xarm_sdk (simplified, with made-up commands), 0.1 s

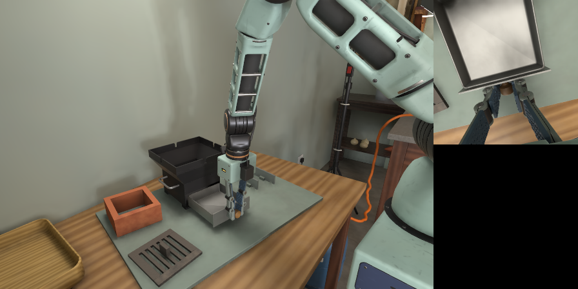R 462 18 65, 4 -1 -100, -9 -100 1, 22. Camera 20 502 528, 68 -64 -36, -69 -73 -2
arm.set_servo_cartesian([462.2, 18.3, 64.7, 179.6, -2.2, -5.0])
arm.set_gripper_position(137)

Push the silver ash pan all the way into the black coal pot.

arm.set_servo_cartesian([484.0, 16.6, 65.8, 179.6, -2.8, -5.0])
arm.set_gripper_position(0)
